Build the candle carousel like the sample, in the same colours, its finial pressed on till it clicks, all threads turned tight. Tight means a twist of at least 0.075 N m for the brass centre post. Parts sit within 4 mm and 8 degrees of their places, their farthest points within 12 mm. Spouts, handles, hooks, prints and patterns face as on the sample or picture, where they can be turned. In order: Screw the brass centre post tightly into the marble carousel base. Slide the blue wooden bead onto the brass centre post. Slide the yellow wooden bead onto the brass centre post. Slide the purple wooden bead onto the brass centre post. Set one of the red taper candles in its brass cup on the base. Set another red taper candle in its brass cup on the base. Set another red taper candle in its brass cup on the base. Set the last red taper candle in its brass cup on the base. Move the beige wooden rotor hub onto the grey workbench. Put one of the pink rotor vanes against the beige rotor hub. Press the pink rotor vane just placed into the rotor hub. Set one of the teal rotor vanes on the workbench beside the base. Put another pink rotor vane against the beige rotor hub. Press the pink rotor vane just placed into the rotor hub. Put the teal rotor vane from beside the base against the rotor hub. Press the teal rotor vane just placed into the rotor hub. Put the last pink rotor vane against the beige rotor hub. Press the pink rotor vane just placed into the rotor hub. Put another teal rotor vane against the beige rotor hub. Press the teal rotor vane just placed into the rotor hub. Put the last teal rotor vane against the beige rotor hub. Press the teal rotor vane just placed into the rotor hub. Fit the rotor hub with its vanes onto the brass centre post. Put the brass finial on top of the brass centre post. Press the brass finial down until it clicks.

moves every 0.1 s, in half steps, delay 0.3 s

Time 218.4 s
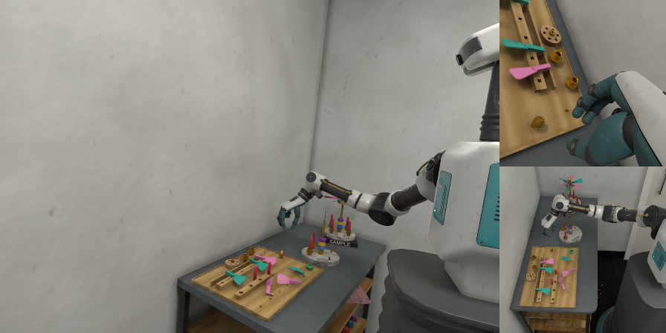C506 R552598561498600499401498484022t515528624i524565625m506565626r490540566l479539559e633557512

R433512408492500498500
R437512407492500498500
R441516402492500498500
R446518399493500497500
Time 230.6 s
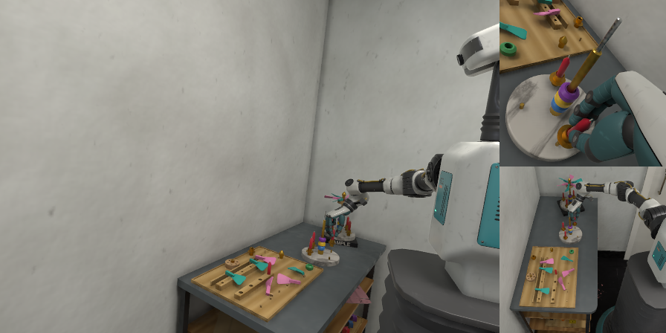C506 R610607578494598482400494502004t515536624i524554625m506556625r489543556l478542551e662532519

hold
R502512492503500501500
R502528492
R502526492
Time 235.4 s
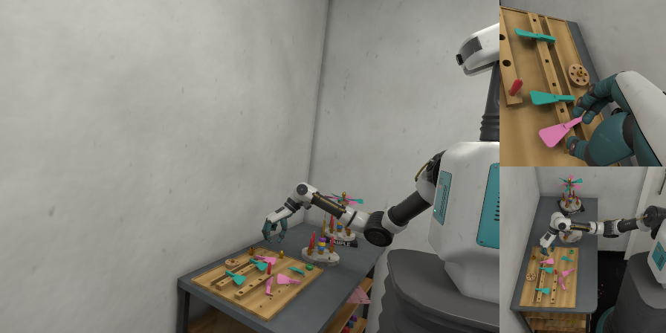C506 R535605532500600499402499481023t515528624i524565625m506566625r490540566l479539559e624573496

R506512443
R508508461
R504502481
hold
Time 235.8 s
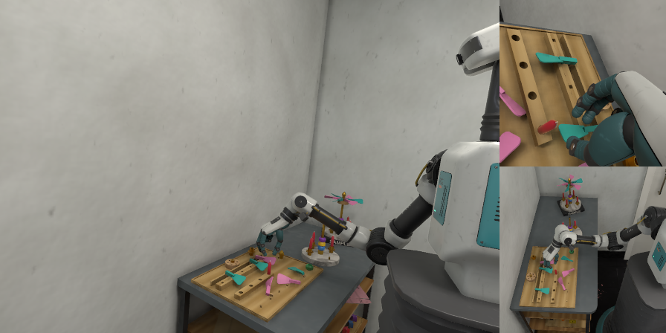C506 R531610513499600500401500484023t515528624i524565625m506566625r490540566l479539559e622583482

hold
hold
hold
R502498499
R500500500
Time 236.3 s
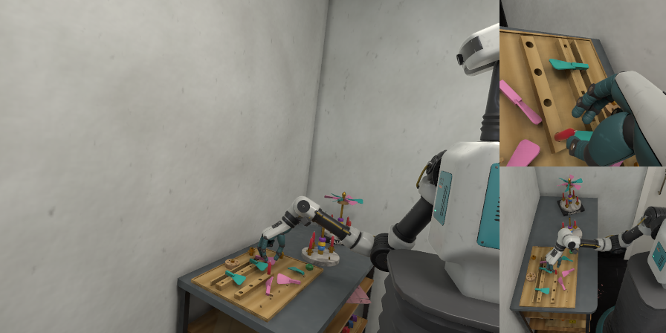C506 R532611508500600500401500484023t515528624i524565625m506566625r490540566l479539559e623585478

hold
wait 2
R502508499
R502520499
R502534499
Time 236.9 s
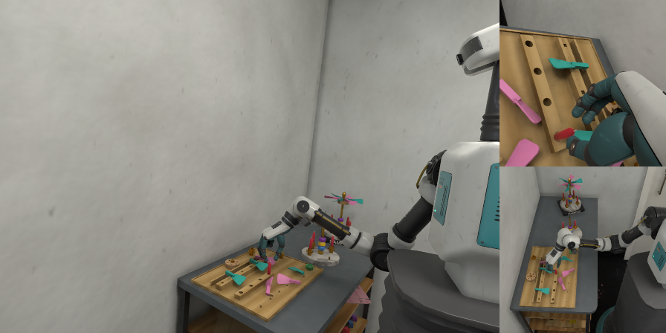C506 R532612509500600500401500484023t515528624i524565625m506566625r490540566l479539559e623585478

R502538499
R501532497t500504499i499498499m500498499
R501520497t500503500i500498500m500497500
R501508497t500503500i500498500m500498500
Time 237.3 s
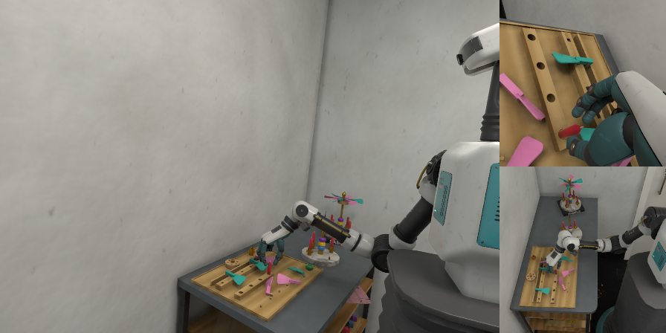C506 R532617509500600500401500484023t515528624i524565625m506566625r490540566l479539559e623585477

Rt500506499i500497500m500498499r500501498l500500498
Rt500500501i500499500m500499500r500500501l500500501
Rt500501500i500499500m500498500r501500500l501500500
Rt500501501i500497500m500497501r500500501l500500501
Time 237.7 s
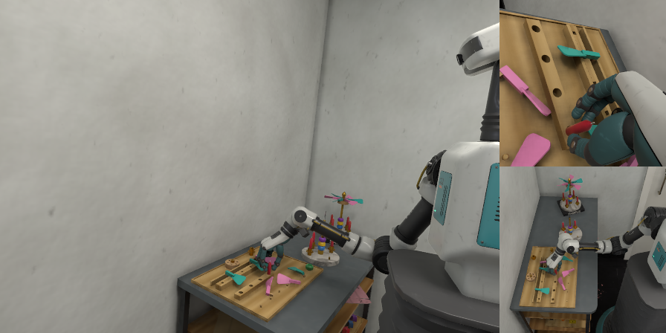C506 R532621509500600500401500484017t515531624i524563625m506563625r490540566l479539559e624586476

Rt500504500i500496500m500496500
Ri500496500m500496500
Rt500504500i500496500m500495500
Rt499500500i500496500m500498500
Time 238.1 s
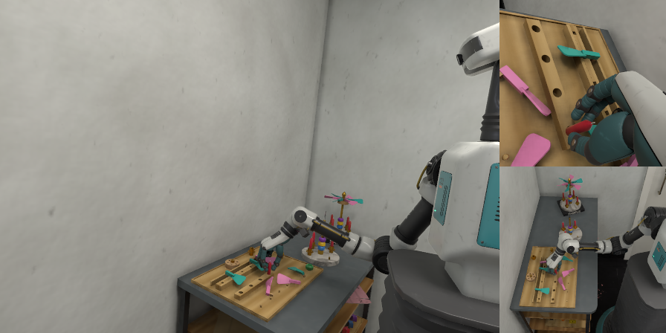C506 R532621509500600500401500484013t515533624i524561625m506561625r490540566l479539559e624586476

Ri500496500m500501500
Rt500499500i500495500
Ri500495500
Rt501506498i499499499m500497499
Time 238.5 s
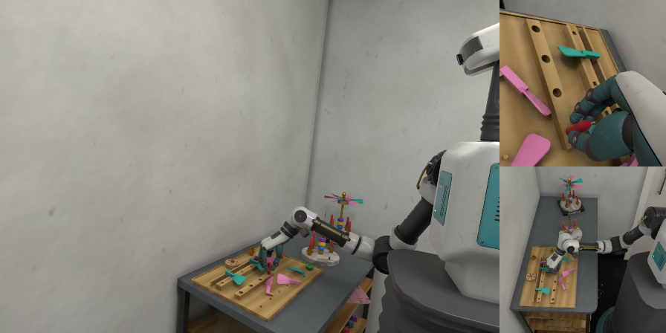C506 R532621509499600500401500484008t515535625i524556625m506558626r490540566l478539560e624586476

Rt501508498i499499499m500496499r500500497l501500498
Rt500506498i499501499
Rt500505499i499498499r500500497l501500497
Rt500506498m500496498r500500497
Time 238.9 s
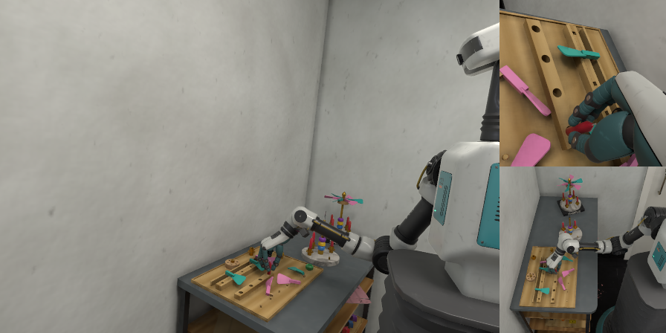C506 R532621509500600500401500484006t515535624i524553625m506558625r490540566l478539560e624586476

Ri499497499l500500498
Rr500500497l500500498
Rr500500497l501501498
hold
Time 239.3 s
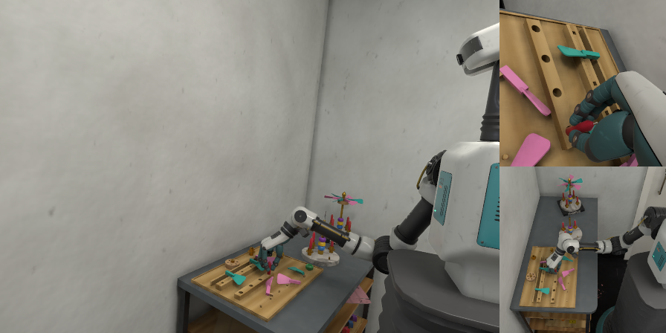C506 R532621509500600500401500484005t515536624i523554625m506558625r490540562l479539556e624586476

Rr500501498l500501498
R501492497
R500484500500502500500
R500474500m499496498r500501499l500501499
R497466507500506500500
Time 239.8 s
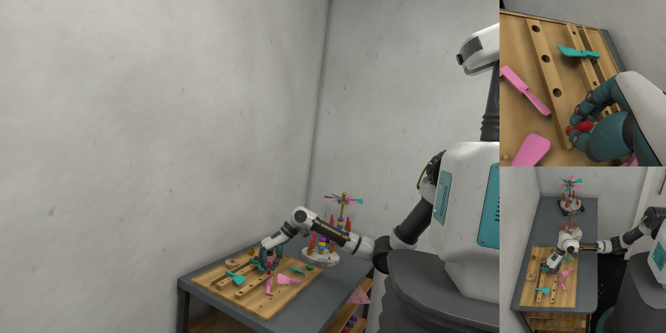C506 R532621509500600500401500484005t515536624i523554625m507558625r490541559l479540553e624586476

R494458516500512500500
R489456531502520499500
R485456543503528501500
R481462555503532501500
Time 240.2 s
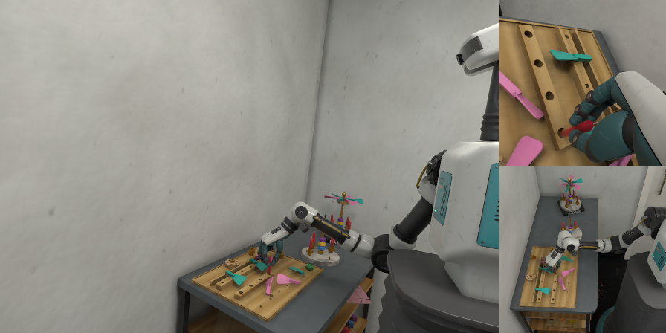C506 R532616510500600500401500487005t515536624i523554625m506558625r490542557l478541552e623585477

R477468563503534501500
R475472569503538501500
R475478569503538501500t499507498r499501499
R477482570503538501500t499508498i500497499m500495499l500500499
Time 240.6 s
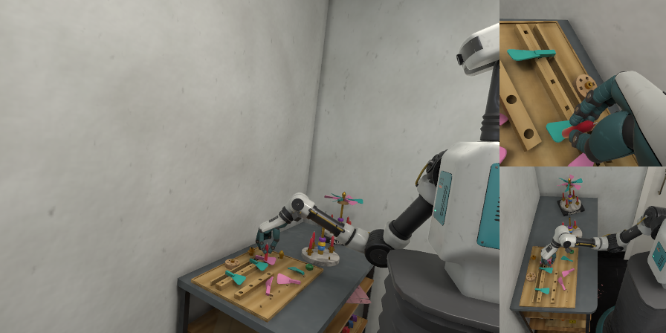C506 R528608521500600501400500507005t515536624i523554625m506558625r490542557l478541552e619583481

R475486571503538501500t499509497m500495498
R475492571503538501500m500494498r500501499
R475498569503536501500i499497499
R478506562504532499500m500493497
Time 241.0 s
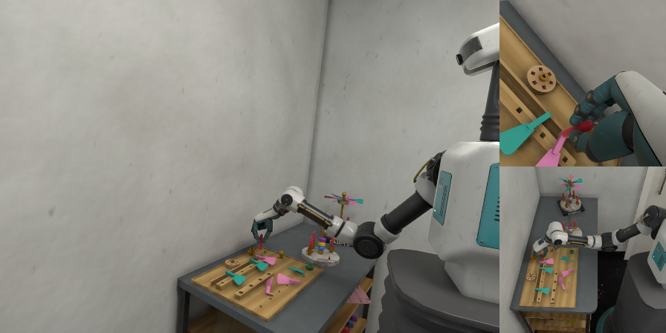C506 R523605536500600502406499535004t515537624i523553625m506558625r490542557l478541552e611578484

R481512555504530499500
R486516540503524501500
R490518525503516501500
R496514512503508501500
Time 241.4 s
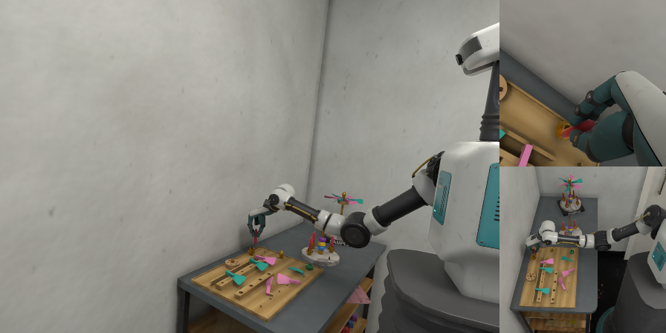C506 R518605551501600503418499557004t515537624i523553625m506558625r490543556l478541551e600570486

R499508503t500505499i500499500m500495498
hold
hold
Rt500506498
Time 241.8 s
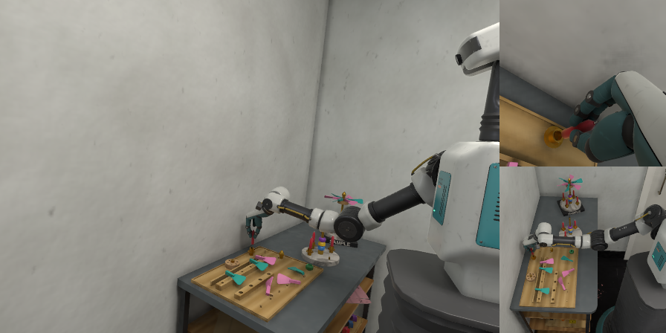C506 R516609557501600504424498565004t514537624i523553625m506558625r490543556l478541551e594566486

hold
R501498497
R501508497498500501500
R503518498497500502500
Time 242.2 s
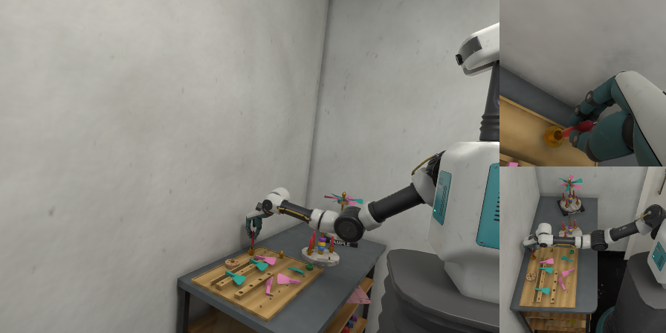C506 R516610557501600505424498565004t515536624i523553625m506558625r490543556l478541551e594566486

R503518498
R503512498
R499506496
R502508496
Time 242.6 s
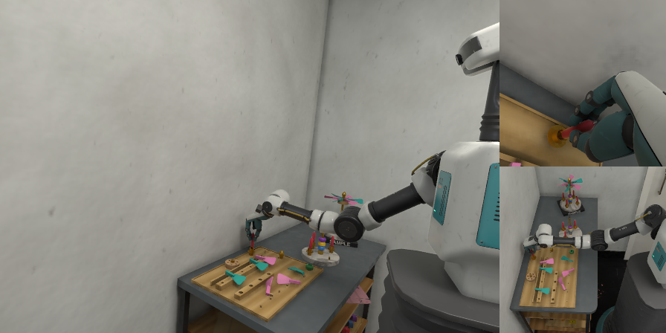C506 R516613557500600503424498565004t515536624i523553625m506558625r490543556l478541551e594566486

R502506496
Rt500507498i500499499m500494497
Rt500508498i500498499m500493497
Rt500509498
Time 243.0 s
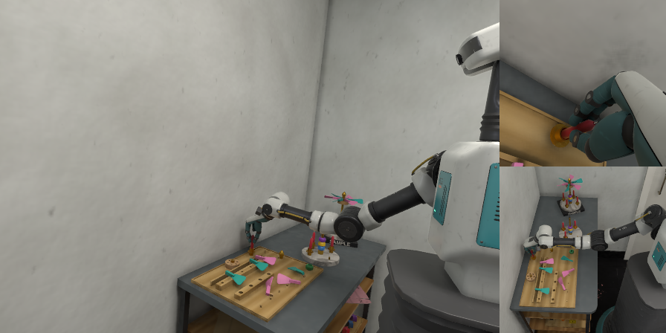C506 R516615557500600503424498565004t515536624i523553625m506558625r490543556l478541551e594566486

Rt500511496i499497499m499492496
R502508496t501516494i499495498m499490495
R502516496t501516494m499489495
R502522496
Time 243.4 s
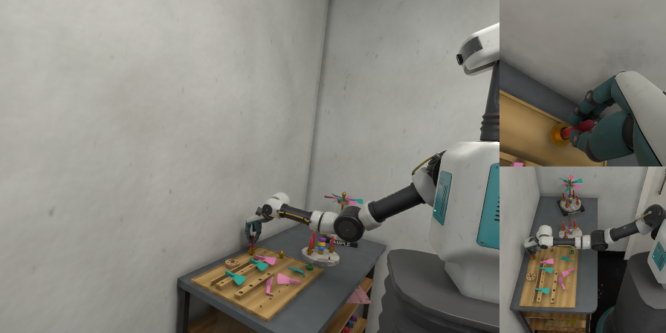C506 R516615557500600503424498565004t515537624i524553625m506558625r490543556l478541551e594566486

R504524495t500515495m500489495
R504520495
hold
R502512496
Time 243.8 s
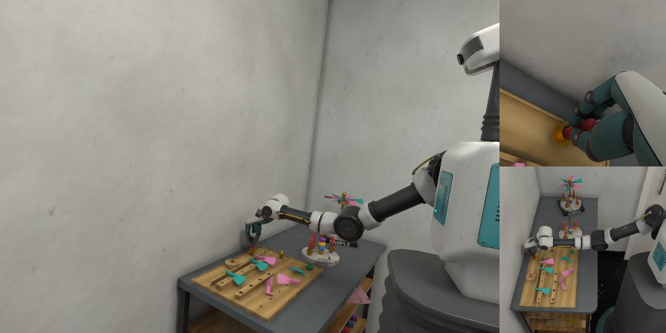C506 R516617557499600504424497565001t515538623i524551624m505558625r490543556l478541551e593565486

hold
Rt499514495i499497499m500490495
R502506496t499512496i499498499m500491496
R502502496t499510497i499499500
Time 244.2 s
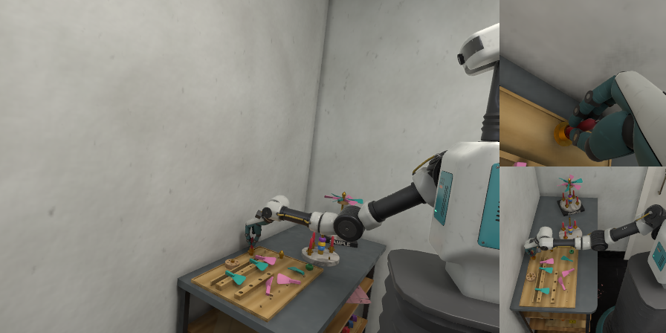C506 R516618557499600504424497565001t515538624i524551624m506558625r490543556l478541551e593565486

R505490492500502500500m500491496
R508478487500506500500t499509497m500492496
R519462478500514500500t498507498i500500499m500492497
R531450468500520500500t498505498i500501500m500493497
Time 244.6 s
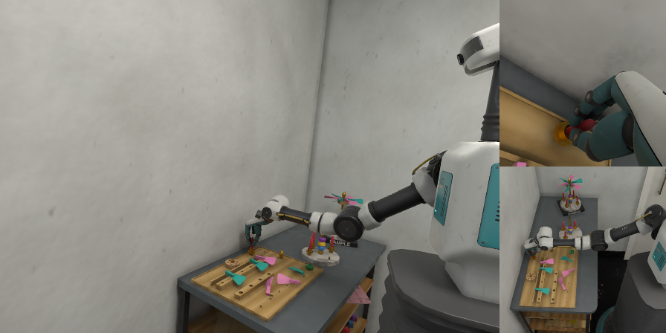C506 R516618557500600503424498565002t515538624i523552625m506558625r490543556l478541551e593565486

R549450458500528500500
R563454457500534500500t499507498m500492496
R575462461500538500500t499508498i500499500
R582468468500538500500t499509497m499491496
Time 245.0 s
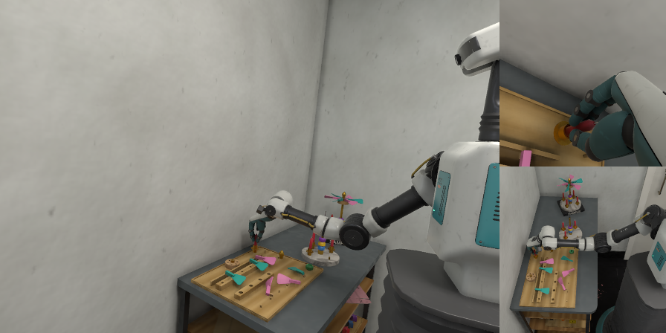C506 R520611552500600503432498573004t515537624i524553624m506558625r490543556l478541551e599571483

R586472475499538498500
R590476480499538498500
R591480486499538498500
R593484489499540498500
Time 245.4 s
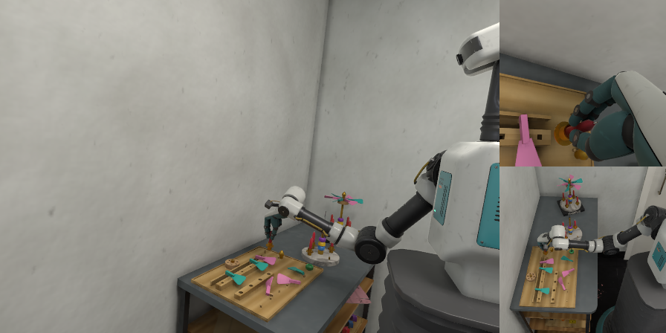C506 R536604545500600504454497589003t515537624i524553625m506558625r490543556l478541551e610580479

R594486494499540498500
R594488498501538497500
R593492504501538497500
R591494508500538500500
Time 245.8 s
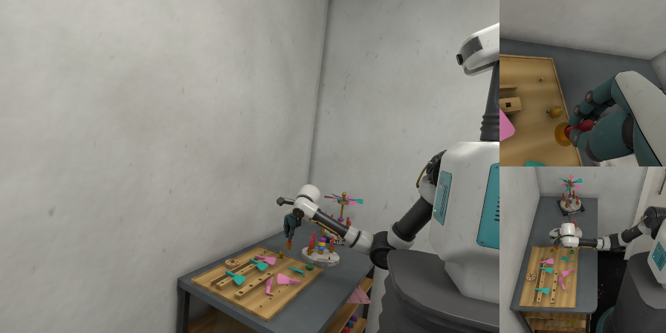C506 R555600542501600503481497598003t515537624i524553625m505558625r490543556l478541551e623584480

R591496512500538500500
R590500518499538498500
R588502526499540498500
R584504534499538498500
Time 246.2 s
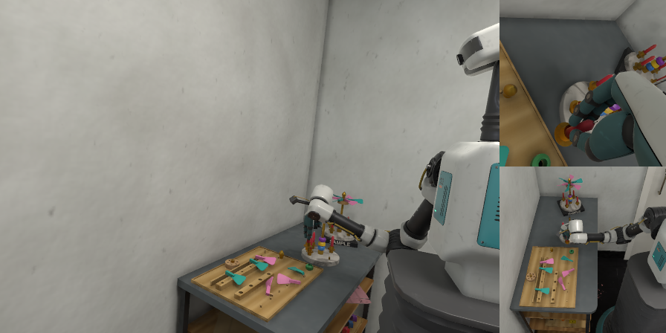C506 R575600543502600503508497600003t515537624i524553625m505558625r490543556l478541551e639583486

R573510538499536498500
R561514539502532499500
R541516533502526499500
R526516526500518500500t498506498m500493497
